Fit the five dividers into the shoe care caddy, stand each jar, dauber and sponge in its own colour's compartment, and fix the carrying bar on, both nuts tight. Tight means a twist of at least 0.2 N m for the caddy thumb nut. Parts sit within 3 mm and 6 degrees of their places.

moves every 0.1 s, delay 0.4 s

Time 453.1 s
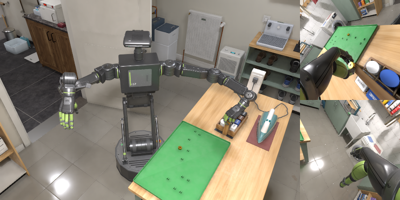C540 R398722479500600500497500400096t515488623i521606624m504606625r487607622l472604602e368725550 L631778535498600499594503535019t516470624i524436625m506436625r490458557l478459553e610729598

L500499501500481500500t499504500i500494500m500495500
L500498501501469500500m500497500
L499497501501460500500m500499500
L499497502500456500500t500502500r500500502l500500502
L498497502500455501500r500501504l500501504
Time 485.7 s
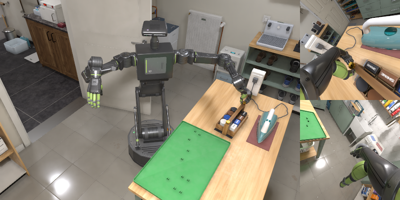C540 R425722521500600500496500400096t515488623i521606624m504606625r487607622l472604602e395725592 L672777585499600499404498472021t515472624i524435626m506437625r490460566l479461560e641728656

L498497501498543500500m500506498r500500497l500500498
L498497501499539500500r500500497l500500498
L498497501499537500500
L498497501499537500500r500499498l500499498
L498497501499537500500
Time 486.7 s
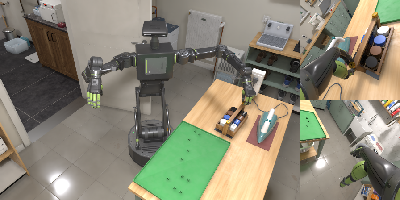C540 R425722521500600500496500400096t515488623i521606624m504606625r487607622l472604602e395725592 L672778585500600500493500600018t515469623i524435626m506438625r491460557l479460552e640724676

L498498502500543500500
L497498502500533501500t502491498m500506498e494499447
L497498502500520500500t502492498i499508498m500505498
L497498503501509500500t501496499i500502499m500501499
L498499504501502500500t500500499i500498500m500498500
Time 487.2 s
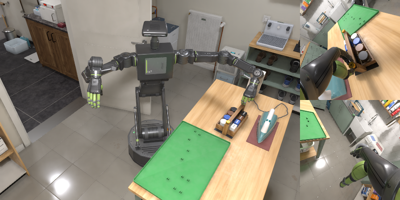C540 R425722521500600500496500400096t515488623i521606624m504606625r487607622l472604602e395725592 L672778585500600499569501572017t514469623i524435626m506438625r490458556l478458551e640728651

L498498503501493500500t501502500i500496500m500496500
L498498503501484500500t501504500i500494500m500495500
L499498502501471500500
L499498501500458501500t500501500
L499497501500453501500
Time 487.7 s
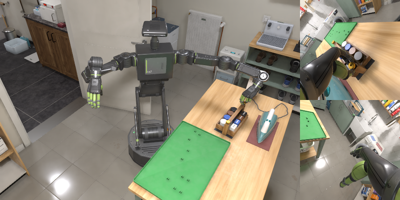C540 R425722521500600500496500400096t515488623i521606624m504606625r487607622l472604602e395725592 L672777585499600499585502553021t513471623i524435625m506436625r490457556l478458551e639727644

L498497501500454501500t501501500m500498500r500500503l501502503
L498498500499456501500
L498498500499459501500i500501500r500500503
L498497500500462501500t500501501r500502505l500502503e497497520
L498497500500463500500t500501501r500501504
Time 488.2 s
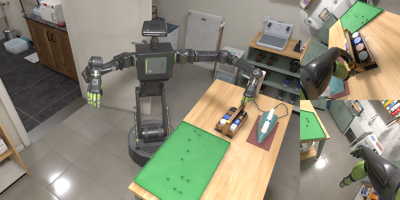C540 R425722521500600500496500400096t515488623i521606624m504606625r487607622l472604602e395725592 L672777586499600500535500594029t514474624i524429625m506431625r490457556l478458551e640725670

L498498500499463500500r500500503l501501503
L498499501500463501500r500500502l501500502
L499498501500461501500r500500502
L499499500500457501500l500500501
L499499500500453501500r500501501l500500501
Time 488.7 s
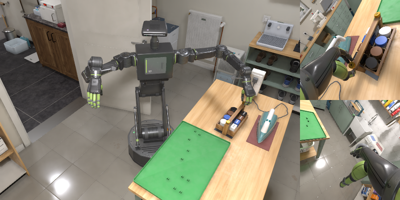C540 R425722521500600500496500400096t515488623i521606624m504606625r487607622l472604602e395725591 L672777585499600500468500595031t515476624i524430625m506430625r490459562l478462556e639723679

L499499500501450501500r500501501
L499500500501447501500l500499501
L499500500501445501500r500500501
L499500501502445502500r500500501e499508448
L498500501502445502500
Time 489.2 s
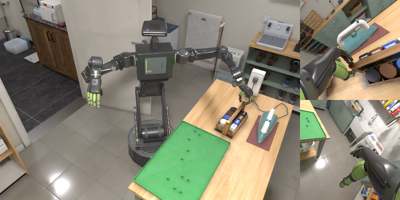C540 R425722521500600500496500400096t515488623i521606624m504606625r487607622l472604602e395725591 L671777585498600498406499535031t515476624i524430625m506430625r490459565l479462559e641725670

L498499500502447501500
L497500501502466501500
L498499501501488501500
hold
L499498502
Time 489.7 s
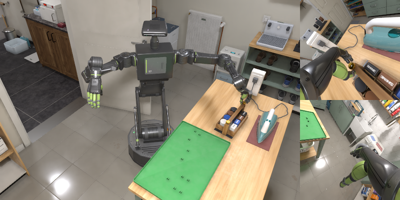C540 R425722521500600500496500400096t515488623i521606624m504606625r487607622l472604602e395725592 L672777585499600498416498446031t515476624i524430625m506430625r490459566l479461559e640729649

Lt500495500i500505500m500505500
L499499501500499500500
Lt500495500i500505500m500505500
L500499500500502500500t500495500i500505500m500505500
L499499501500508500500t501500500i500501500m501500500
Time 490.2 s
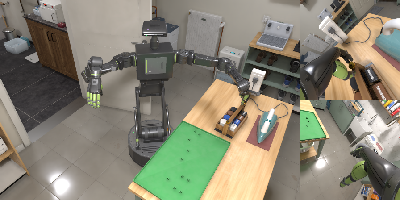C540 R425722521500600500496500400096t515488623i521606624m504606625r487607622l472604602e395725592 L671777585499600499436499423031t515476624i524430625m506430625r490460566l479461559e638730641

L499499501499525500500t501495499i499504499m500501499r500500499
L500499501499544499500t501490497i499506498m500503498r500500497l500500497
L500498502499552499500t501487496i499508498m500506498l501500497
L499497502499554499500t500489496i499506498m500505498r500500497
L500497502499554498500t500488496i499507498m500505498r500500497l501499498
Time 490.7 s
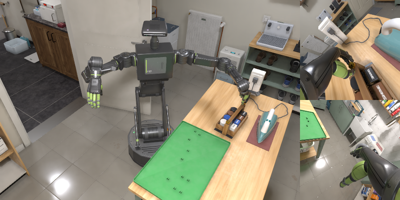C540 R425722521500600500496500400096t515488623i521606624m504606625r487607622l472604602e395725592 L671777585499600499433499426020t515471625i524435626m506436626r490460566l479461559e639730642

L500497502499554498500l500500498
L500497501498551499500r500500497l500500498e496493540
L500496501498548500500r500500497l500500498
L499496501499544500500
L499496501499539499500t500489497r500499497l500499498
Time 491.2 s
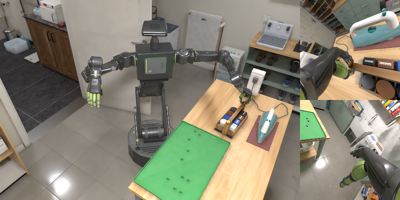C540 R425722521500600500496500400096t515488623i521606624m504606625r487607622l472604602e395725592 L671778585499600500401499511018t516469624i524436625m506437625r490460562l479460556e641726666

L499496501498537499500
L500496501498537500500
L500496501499537500500t500490497m500506498r499499499l500499499
L499497501499537500500
L499497501499540500500
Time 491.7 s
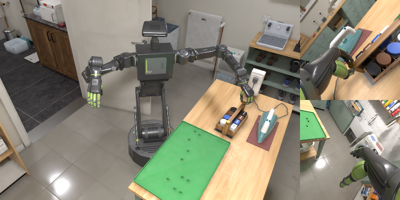C540 R425722521500600500496500400096t515488623i521606624m504606625r487607622l472604602e395725591 L672778585499600500446499584018t515468624i524435626m506436625r490459558l479460553e639723680

L499497501499544500500r500499499
L499497500499546499500e504506455
L499497500499546499500
L498498501499544499500t500494498i498506498m500505498
L497498501499533500500e494501450
